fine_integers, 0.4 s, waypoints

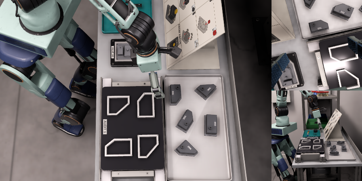R 474 -62 139, 25 5 -97, 39 -92 5, 138. Camera 571 -528 1229, -13 34 -93, 94 35 0
47414,-6171,13872,30477,6379,3953,13800

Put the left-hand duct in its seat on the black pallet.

50201,-7419,12213,30968,5863,6156,13798
